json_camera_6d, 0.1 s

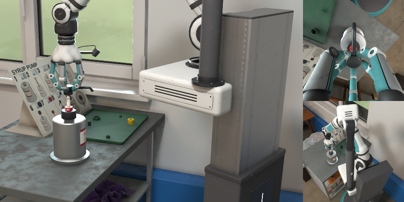R -289 -51 1592, -2 96 29, -70 20 -69, 33, tips 0 -24 146, 24 -8 146, 15 20 146, -15 20 146, -23 -7 146. Base. Camera 692, 2 -96 -29
{"arm": {"position": [-0.289, -0.051, 1.592], "rotation": [0.718, 0.215, -0.662, -0.696, 0.197, -0.690], "gripper": 0.033, "thumb": [0.000, -0.024, 0.146], "index": [0.024, -0.008, 0.146], "middle": [0.015, 0.020, 0.146], "ring": [-0.015, 0.020, 0.146], "little": [-0.023, -0.007, 0.146]}, "base": [0.000, 0.000, 0.000]}

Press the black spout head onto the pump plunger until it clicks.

{"arm": {"position": [-0.290, -0.042, 1.595], "rotation": [0.724, 0.215, -0.655, -0.689, 0.199, -0.697], "gripper": 0.018, "thumb": [0.000, -0.007, 0.138], "index": [0.002, -0.001, 0.134], "middle": [0.000, 0.000, 0.133], "ring": [-0.001, 0.000, 0.133], "little": [0.000, 0.000, 0.133]}, "base": [0.000, 0.000, 0.000]}
